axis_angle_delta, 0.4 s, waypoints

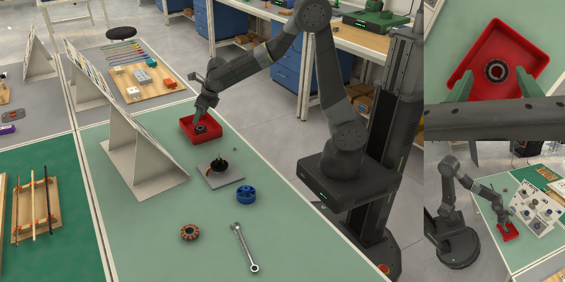R 485 -348 78, 28 -29 -92, -72 -70 0, 68. Camera 835 759 749, -28 -78 -56, -92 38 -7

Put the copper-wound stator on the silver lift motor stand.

position: 1.7 6.9 4.0; rotation: 0.34 0.36 0.87 8.2
